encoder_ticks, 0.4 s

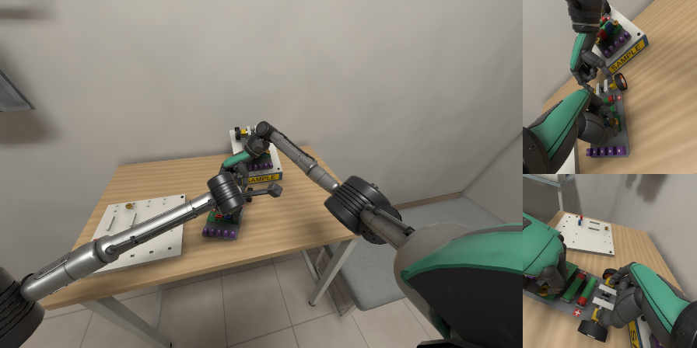R joints 60 24 -36 55 82 -83 -41, 582 -150 901, -29 17 -94, 51 86 0, 37, tips 16 11 124, 15 82 125, 6 43 75, -10 40 66, -21 39 59. L joints 68 9 -80 95 29 -84 70, 464 -122 902, 0 -1 -100, -98 22 0, 4, tips 16 -33 123, 16 -60 125, 6 -44 71, -9 -40 63, -21 -39 57. Torso joints 279. Base. Head -24 34. Camera 118 -36 1345, 70 -34 -63, -41 -91 4
2727,2327,1639,2672,2979,1099,1582,37,16,11,124,15,82,125,6,43,75,-10,40,66,-21,39,59,2820,2148,1134,3133,2377,1096,2844,4,16,-33,123,16,-60,125,6,-44,71,-9,-40,63,-21,-39,57,279,0,0,2048,1775,2440

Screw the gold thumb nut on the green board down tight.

2718,2324,1641,2663,2981,1107,1568,34,12,14,125,15,82,126,6,43,75,-10,41,66,-21,39,59,2860,2246,1136,3097,2717,1401,2222,0,16,-45,120,18,-49,121,7,-44,67,-10,-40,59,-21,-40,53,279,0,0,2048,1776,2440
